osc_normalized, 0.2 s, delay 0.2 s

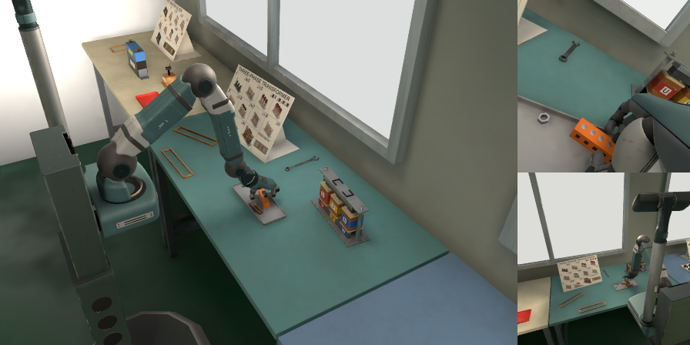R 562 3 865, 5 18 -98, 96 -28 0, 20, tips 17 23 107, 17 71 108, 6 44 74. Base. Camera -128 -1201 1994, 39 71 -59, 87 -49 -1

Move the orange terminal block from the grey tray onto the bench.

[0.000, 0.003, 0.001, 0.000, 0.000, 0.000, 0.70, -0.003, 0.043, -0.003, 0.004, -0.038, -0.001, 0.000, 0.000, 0.000, 0.000, 0.000, 0.000]
